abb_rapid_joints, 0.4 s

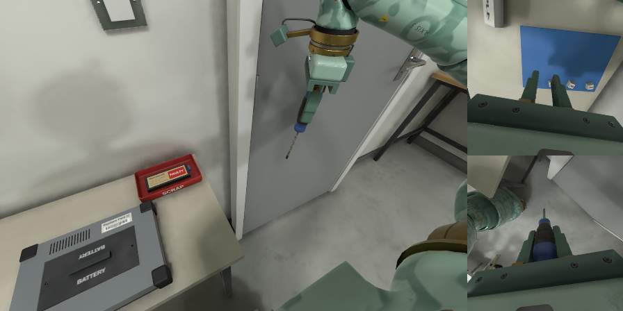R joints 111 70 -75 119 159 -140 -125, 403 -331 274, 1 1 -100, 78 -63 0, 29. L joints 86 75 -83 87 117 -99 -48, 479 501 79, 1 -1 -100, 100 -1 1, 24. Torso joints 270. Base. Camera 166 -37 504, 61 -31 -73, -45 -89 0
T_ROB_R: MoveAbsJ [110.8,70.1,-75.2,119.1,159.5,-140.1,-124.8], vmax, fine, tool0;
T_ROB_R: g_MoveTo 29.2;
T_ROB_L: MoveAbsJ [85.9,75.1,-82.9,87.5,117.0,-98.6,-47.9], vmax, fine, tool0;
T_ROB_L: g_MoveTo 24.0;
Set_torso [269.6];
Set_base [0.0,0.0,0.0];

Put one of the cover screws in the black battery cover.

T_ROB_R: MoveAbsJ [110.7,70.2,-75.2,118.9,159.4,-140.1,-125.0], vmax, fine, tool0;
T_ROB_R: g_MoveTo 0.5;
T_ROB_L: MoveAbsJ [85.9,74.9,-82.9,87.4,117.0,-98.7,-47.8], vmax, fine, tool0;
Set_base [1.0,93.9,-0.1];
